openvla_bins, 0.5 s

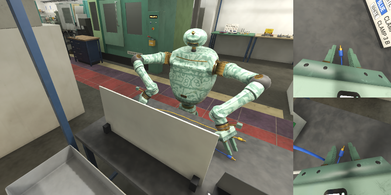R -89 75 1122, -64 67 39, -2 -51 86, 38. L 458 286 765, 33 94 -8, -87 27 -41, 38. Base. Camera 701, -1 -86 -52

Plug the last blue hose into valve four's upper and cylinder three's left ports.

136 153 131 128 129 127 76 125 146 140 128 128 128 72 128 128 128
